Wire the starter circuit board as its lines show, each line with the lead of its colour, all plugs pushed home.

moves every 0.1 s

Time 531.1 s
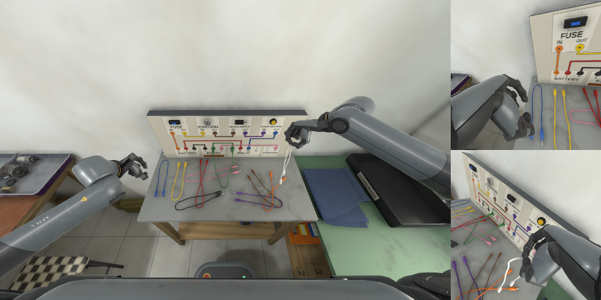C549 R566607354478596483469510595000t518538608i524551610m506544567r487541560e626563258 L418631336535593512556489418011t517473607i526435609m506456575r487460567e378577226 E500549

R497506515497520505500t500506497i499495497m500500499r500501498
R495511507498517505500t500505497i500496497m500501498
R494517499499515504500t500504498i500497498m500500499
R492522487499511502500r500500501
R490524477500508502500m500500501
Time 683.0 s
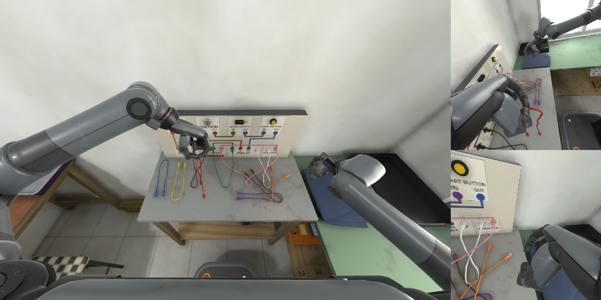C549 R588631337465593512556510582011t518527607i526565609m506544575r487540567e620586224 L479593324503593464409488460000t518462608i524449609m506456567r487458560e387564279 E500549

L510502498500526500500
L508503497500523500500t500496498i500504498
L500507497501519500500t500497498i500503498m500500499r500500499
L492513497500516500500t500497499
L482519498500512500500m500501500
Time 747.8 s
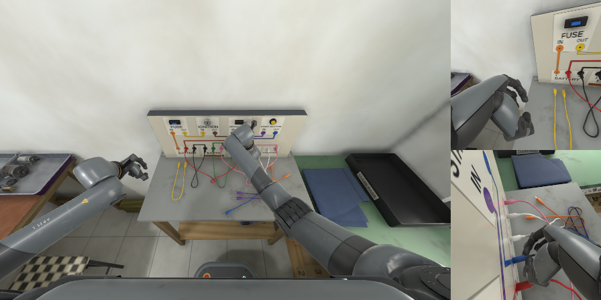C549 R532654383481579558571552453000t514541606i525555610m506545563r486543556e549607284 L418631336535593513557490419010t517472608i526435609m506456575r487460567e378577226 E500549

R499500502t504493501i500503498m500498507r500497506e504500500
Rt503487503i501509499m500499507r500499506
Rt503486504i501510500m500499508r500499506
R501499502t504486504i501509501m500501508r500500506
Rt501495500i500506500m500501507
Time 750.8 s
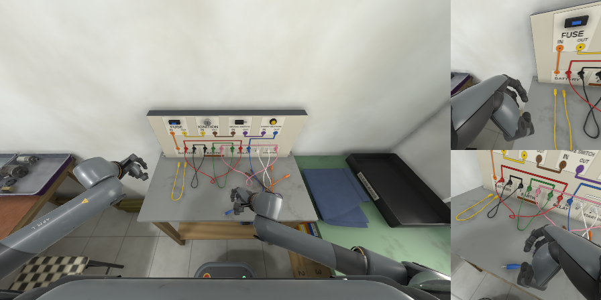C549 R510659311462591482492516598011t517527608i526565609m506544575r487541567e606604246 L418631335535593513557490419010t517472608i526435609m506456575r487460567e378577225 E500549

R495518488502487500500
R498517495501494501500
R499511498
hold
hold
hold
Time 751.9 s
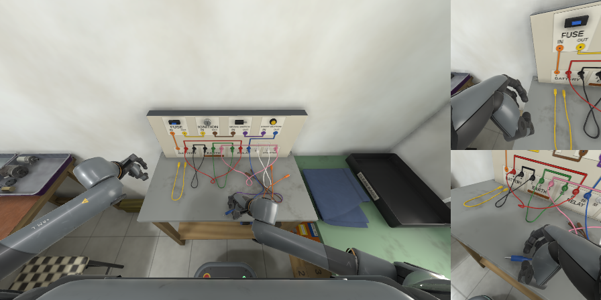C549 R508671311463591480484515598005t517531608i525561609m506544575r487541567e604606246 L418631335535593513557490419010t517472608i526435609m506456575r487460567e379577225 E500549

R499510501t500499500i500500501m500499500r500499500
R501505500t500501500i500497500m500500499r500500499
R501505499t500505499i499495499m500500497r500500497
Rt499500501i500503502m500500501r500500501
Rm500500502r500500502
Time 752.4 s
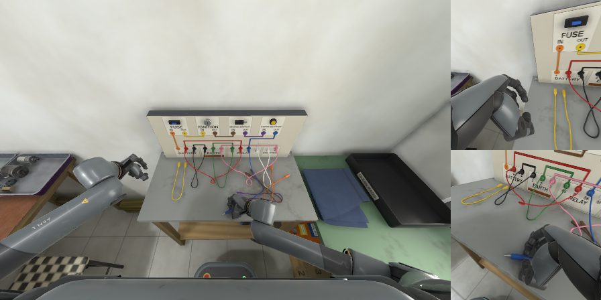C549 R508674312462591481484514598000t518533606i525556607m506544572r487540564e602607246 L418631335535593513557490419010t517472608i526435609m506456575r487460567e379577226 E500549

Ri501507503
Rt499497502i501507503
Ri501507503r500500501
Rt499496502i501507504
R502505499499501499500t499501502i500502503
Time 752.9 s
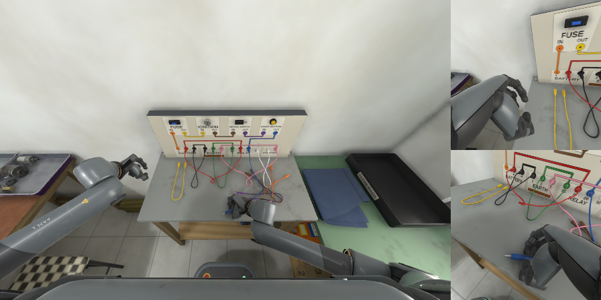C549 R508673312462591481484514598002t518533607i525560607m506544575r487540567e602607246 L418631335535593513557490419010t517472608i526435609m506456575r487460567e379577226 E500549

R502504499t500504501i500498502
Ri500497502r500500499
R501504499t500504500i500496501
Rt499503500i499496500
Rt499500500i500499500
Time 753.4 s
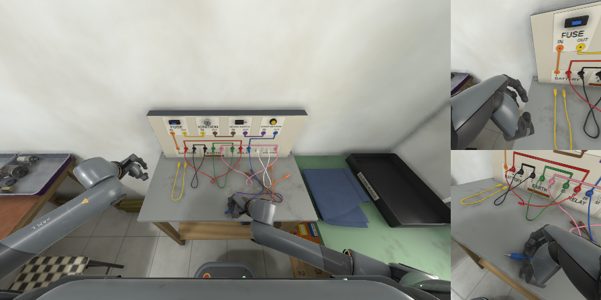C549 R508673311462591481485514598000t518537607i525556609m506544575r487540567e602607246 L418631335535593513557490419010t517472608i526435609m506456575r487460567e379577225 E500549

Rt500504498i500496498m500500498r500500498
Rt501507497i500493496m500500497r500500497
Rt501508497i499492496r500500497
Rm500500497r500500497
R502504499t501507497m500500497r500500497
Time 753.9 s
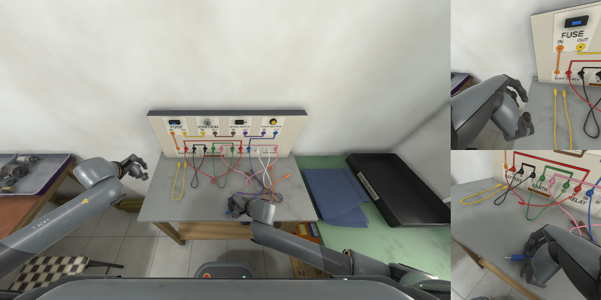C549 R508673311462591481485514598000t517538606i525555608m506544571r487540563e602607246 L418631335535593513557490419010t517472608i526435609m506456575r487460567e379577225 E500549

Rm500500497r500500497
R502503499
R502499499m500500497r500500497
R502494499
R501486500t502506498m500500497r500501497e506495504
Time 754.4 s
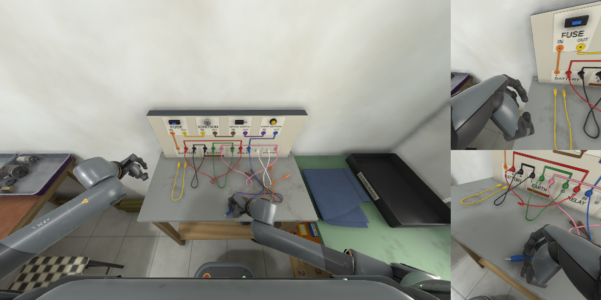C549 R508671311463591480485515598000t516539606i525554608m506544567r487540558e603607245 L418631335535593513557490419010t517472608i526435609m506456575r487460567e378577225 E500549

R502480502500502500500t502503499i500496498m500500497e507493505
R506474507498508500500t502502500i500497499r500501499
R513471513497514500500m500501498r500502500
R520472519496522500500r500501500
R525477523494528501500t501504499i500496498
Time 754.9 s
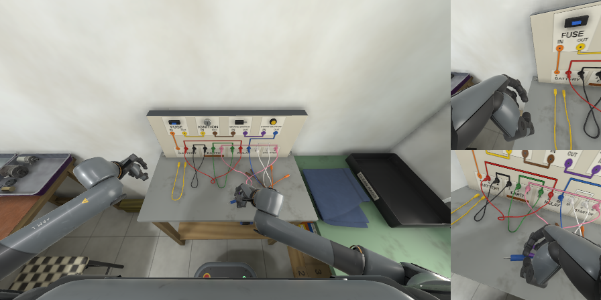C549 R515657318458590486511520597000t517538607i525555609m506545564r486543557e605605245 L418631335535593513557490419010t517472608i526435609m506456575r487460567e378577225 E500549

R526480526494530501500t501505498i499495497
R527482527494530501500t501506498i499494497e491507503
R526483527494530502500t502507497i500493496e490507505
R526483527495531503500i499492496e488508507
R526483526495531503500t502508496i499491495r500500499
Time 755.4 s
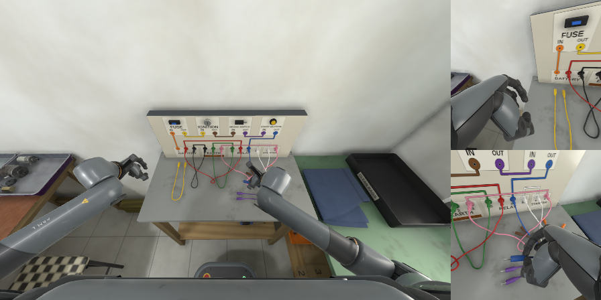C549 R529647333450587504561532572000t516539607i525554609m506545564r486542557e600609246 L418631335535593513557490419010t517472608i526435609m506456575r487460567e379577225 E500549

R526484525495530503500
R526484526496530504500t502509496
R525483527497530505500
R525483527497531505500e483505519
R525483526498530505500
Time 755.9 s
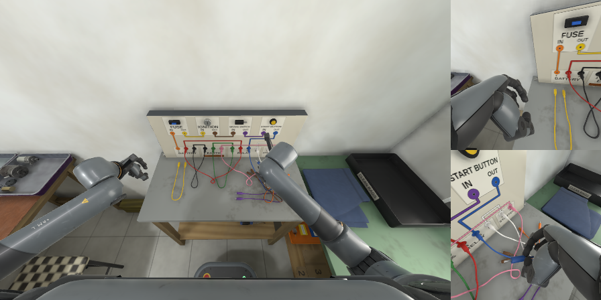C549 R544638349451583527587544524000t515540607i524553609m506545564r486542556e591613254 L418631335535593513557490419010t517472608i526435609m506456575r487460567e379577225 E500549

R526483527498530505500t503505498i500494497r500500501
R525484527498530505500t503503499i500496498m500499502r500500502
R524484528500530505500m500499504r500499503
R524485529500530505500e483495527
R520490530500525504500m500500503r500499503e486492527
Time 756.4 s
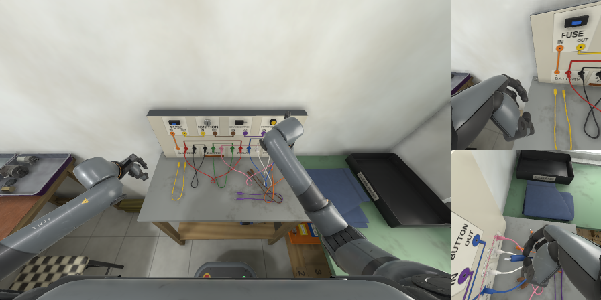C549 R558629365464579550581553474000t516539608i525553609m506544567r487541559e580613267 L418631335535593513557490419010t517472608i526435609m506456575r487460567e379577225 E500549

R514496529501519503500e489492524
R507502524501511502500
R502505518
R500503509501501500500
R499501502
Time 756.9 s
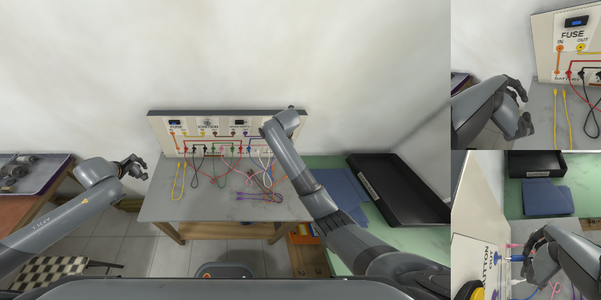C549 R561630375469577555575556464000t516539608i525553609m506544568r487541561e576610276 L418631335535593513557490419010t517472608i526435609m506456575r487460567e379577225 E500549

Rr500500499
Rm500500499
Rm500500498r500501498
R500500501499500499500
R500501504498503497500
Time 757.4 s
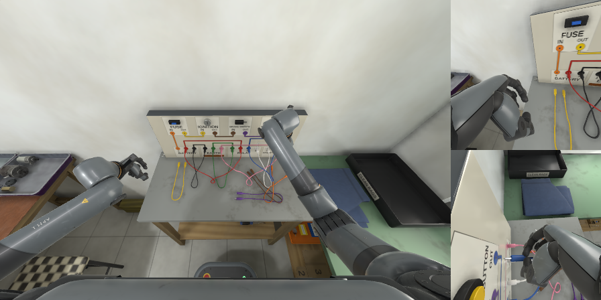C549 R560630376471578555575554463000t516539608i525553609m506544567r487542559e576609276 L418631335535593513557490419010t517472608i526435609m506456575r487460567e378577225 E500549

R500501507497505495500
R499501507497505495500
R499501505498503496500
R500500504499502498500
R501499503
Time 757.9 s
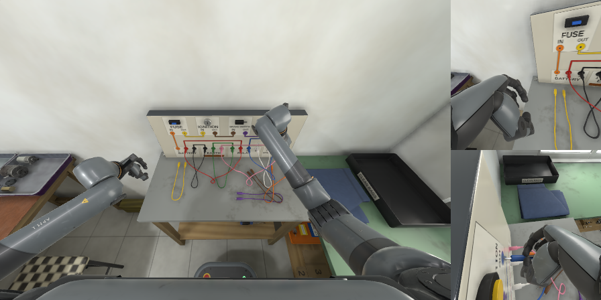C549 R561631379480582554576548456000t516539608i525553609m506544566r487542559e573606282 L418631335535593513557490419010t517472608i526435609m506456575r487460567e379577225 E500549

R501498502
R501497502
R501495501
R501494500501500500500
R501494500502500500500m500500499
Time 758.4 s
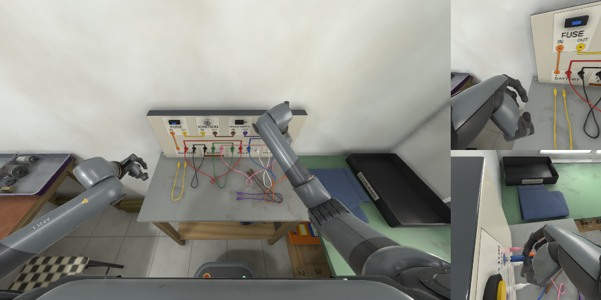C549 R561629379480582554576548456000t516539608i525554609m506544566r487542559e573606283 L418631335535593513557490419010t517472608i526435609m506456575r487460567e379577225 E500549

R502494500502500500500t502505498r500500499
R502493501502501500500t502506497i499494496
R501493502502501500500
R501494503502500500500t503507497i499493496
R501494503502500500500t503507496i499492495
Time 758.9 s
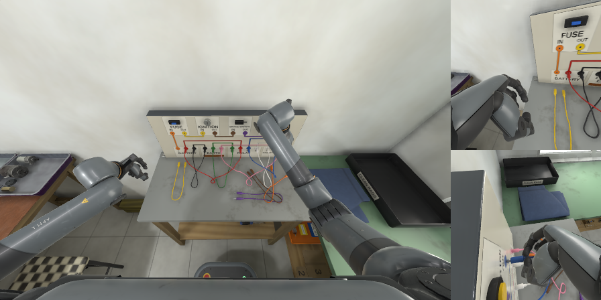C549 R562626379480580557575550457000t515539608i525554609m506544566r487542558e573606282 L418631335535593513557490419010t517472608i526435609m506456575r487460567e378577225 E500549

Rt503508496
Rt504508496i499491495m500501499
Rt504509495i499490494
hold
Rm500500499r500501499
hold
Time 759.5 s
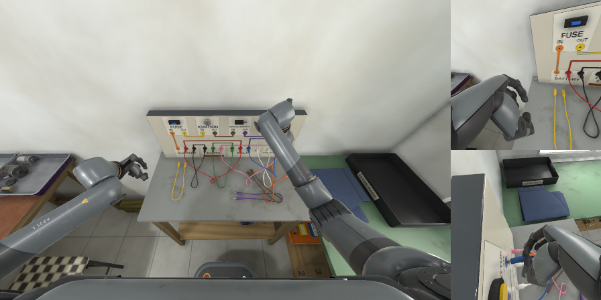C549 R562625380480580557575550457000t514539608i525554609m506545564r486543557e573606282 L418631335535593513557490419010t517472608i526435609m506456575r487460567e378577226 E500549

hold
hold
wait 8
R498498505
R498498509
R498498512
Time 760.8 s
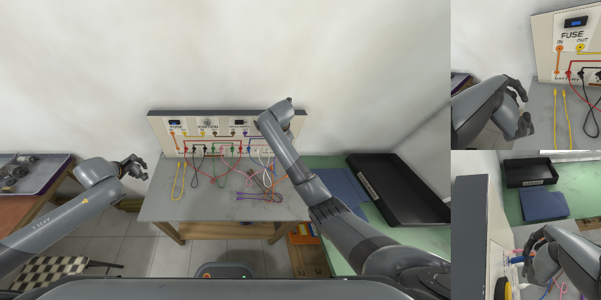C549 R562625381480580557575550456000t514540607i525555610m506545564r486543557e573605284 L418631335535593513557490419010t517472608i526435609m506456575r487460567e378577226 E500549

R498498514
R498499514
R498499515
hold
R498499514 L499502504
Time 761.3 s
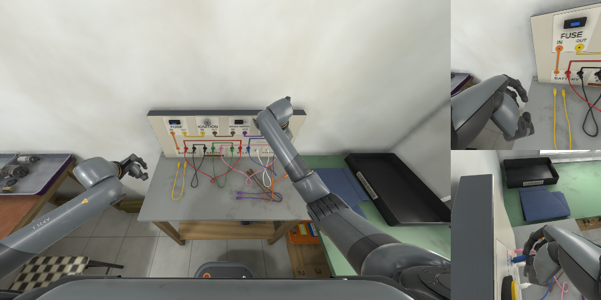C549 R562625384481580557575550456000t512542605i525557610m506545564r486543557e572604287 L418631336535593514557490419010t517472608i526435609m506456575r487460567e378577227 E500549

hold
hold
R497500506
R497501500e505502496 L500503504
hold
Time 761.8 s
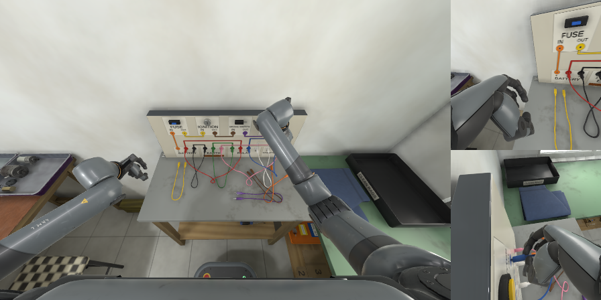C549 R561625381480579558575550456000t514542606i525556610m506545564r486543557e573605284 L418631335535593513557490419010t517472608i526435609m506456575r487460567e378577225 E500549

R499501503 L500501502
R498499505
R498499506
R498499507
R499498507 L500501502
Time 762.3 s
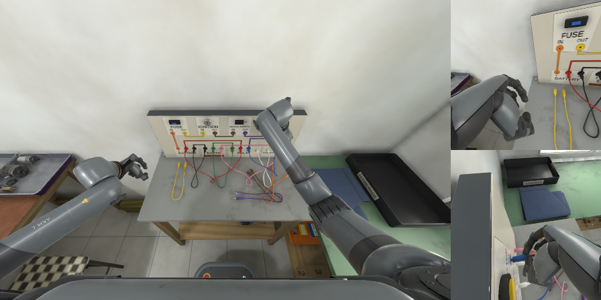C549 R561625382480580557575550456000t514542606i525556610m506545564r486543557e573605285 L418631336535593513557490419010t517472608i526435609m506456575r487460567e378577226 E500549

R499499508 L500501501
R499500509
R498500510
R498501511
R498500511
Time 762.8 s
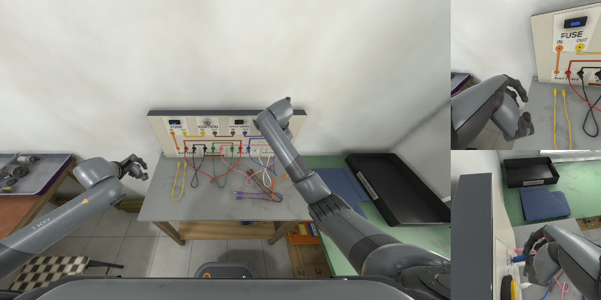C549 R562625383481580557575550456000t513542605i525556610m506545564r486543557e573604286 L418631336535593513557490419010t517472608i526435609m506456575r487460567e378577227 E500549

R498498512
R498499512
R498500513
R497500514
R497500515 L499502504
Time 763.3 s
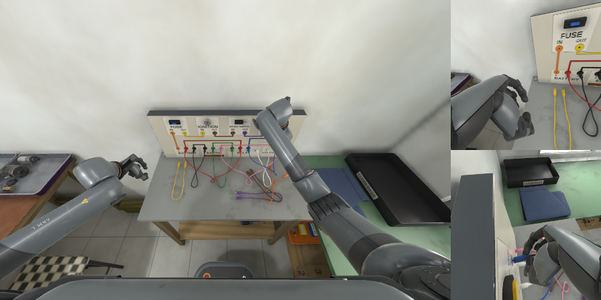C549 R562625384481580557575550456000t512543605i525557610m506545564r486543557e572604287 L418631336535593514557490419010t517472608i526435609m506456575r487460567e378577227 E500549

hold
hold
R498500512
hold
R499499510t506505498r500500499
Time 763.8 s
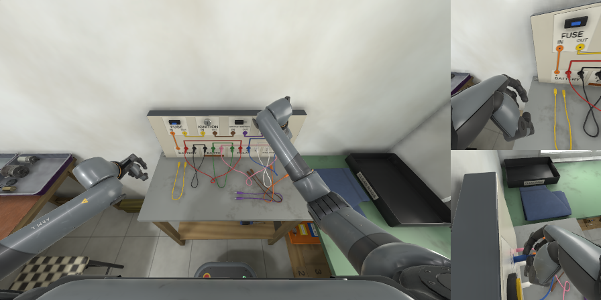C549 R562625385481580557575550456000t512543605i525557610m506545564r486543557e572603287 L418631336535593513557490419010t517472608i526435609m506456575r487460567e378577227 E500549

R499499506t506500500i500492496m500500502r500499502
R499500501t504492502i500501498m500499507r500499505
R499500501t503486503i501508499r500497507
Rt503485504i501509500m500500506r500498507
Rt504488502i501509500m500500506r500499505
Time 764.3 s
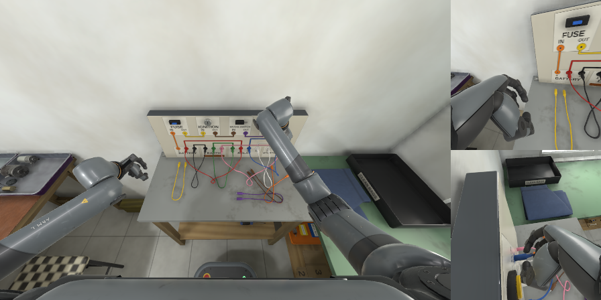C549 R561625383480579558575550457009t516529608i526564609m506544572r487540565e573604285 L418631335535593513557490419010t517472608i526435609m506456575r487460567e379577225 E500549

R501501499t502496500i500503500m500500505r500500503 L501500501
R502500498t501500499m500500504
Ri500499500m500500503 L501499500
R501498498499498499500
R501495496498495498500
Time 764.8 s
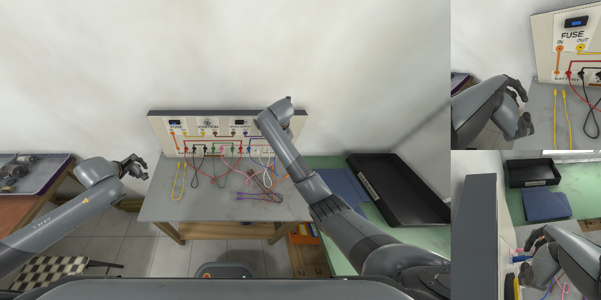C549 R562625382480580556577549458011t517527608i526566609m506543577r487540567e573604285 L419631335535593513557490419010t517472608i526435609m506456575r487460567e379577225 E500549

R502490494497491497500m500500499
R502487492496487496500m500500498 L499500499
R501486487494482495500
R501489481493479493500
R498502471492476491500e522503483
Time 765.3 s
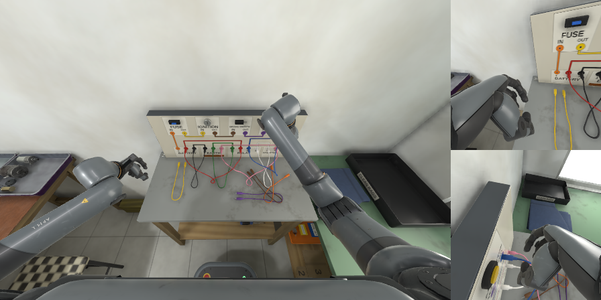C549 R562619374473588540591536481010t517527608i526566609m506544575r487540567e579603283 L418631335535593513557490419010t517472608i526435609m506456575r487460567e379577225 E500549

R494516463493476491500e524508474
R490526461494478492500e520511470
R489531462495481492500e517511469
R488533462495482492500e516508469
R488534462496482493500e516505469
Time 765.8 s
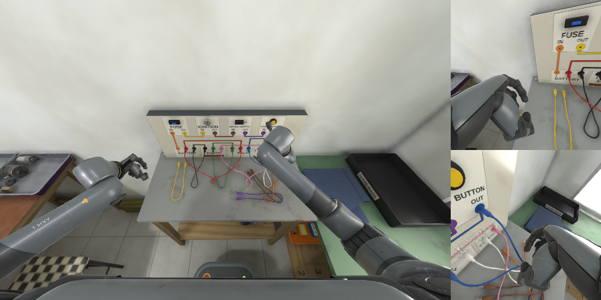C549 R557635352477595520597520516010t517527608i526566609m506544575r487540567e591608267 L418631335535593513557490419010t517472608i526435609m506456575r487460567e379577225 E500549

R489534461496482492500e516503470
R489534461496482492500e516501472
R488534462497482492500e515499475
R488534464497483493500e513497478
R491533470498487494500
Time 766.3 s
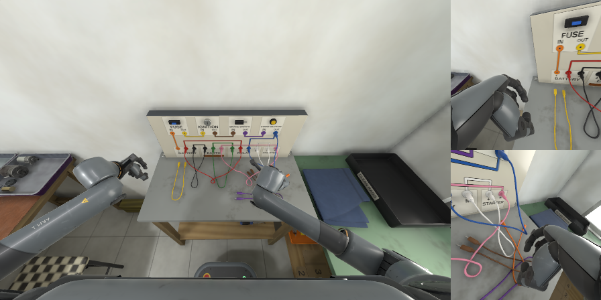C549 R551654331487599509588508546010t517527608i526566609m506544575r487540567e599609252 L418631335535593513557490419010t517472608i526435609m506456575r487460567e378577225 E500549

R494531479499491496500
R497526488499495498500
R499519496500498499500
R499510500
hold
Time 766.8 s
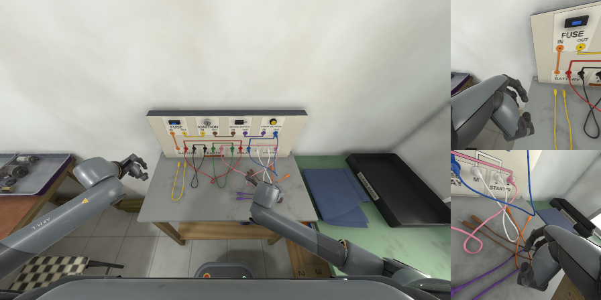C549 R550665326490599508585505552010t517527608i526566609m506544575r487540567e599609248 L418631335535593513557490419010t517472608i526435609m506456575r487460567e379577225 E500549

hold
hold
R504503500t500504500i500496500
R508507501500501500500t500502499i500498499m500500499
R512514501500502499500t500501500i500499500e504497499
R514520501500502499500i500499500
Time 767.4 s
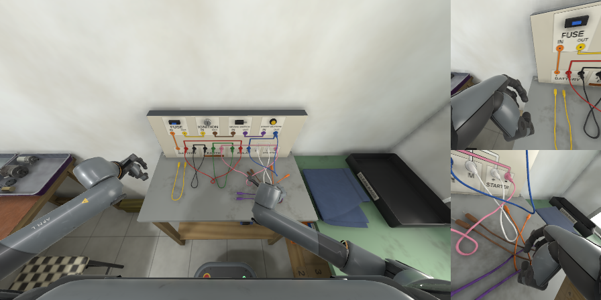C549 R553668327490599508586504551007t517530607i525563608m506544575r487540567e600609247 L418631335535593513557490419010t517472608i526435609m506456575r487460567e379577225 E500549

R510516501t500503499i499496499m500500498r500500498
R504510500t500502500i500498500m500500501r500500501
R501507499t500502499i500499500m500501500r500500499
R499506499t500500501i500501502m500500501r500500501
R499506499t500501500i500500501
